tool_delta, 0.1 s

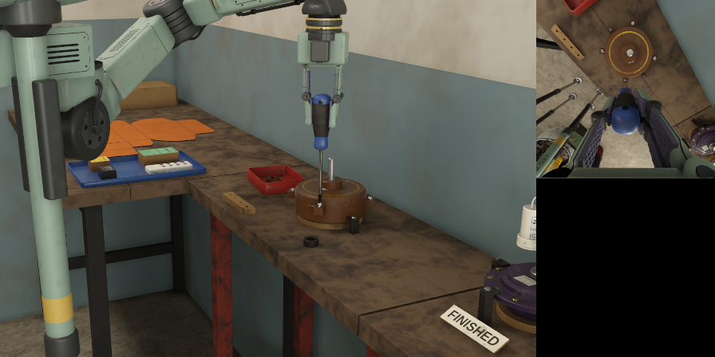R 98 257 1275, 0 100 -2, 97 0 -22, 31. Base. Camera 1282, 0 28 96, 100 0 0

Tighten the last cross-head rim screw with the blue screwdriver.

R500499503499500465491
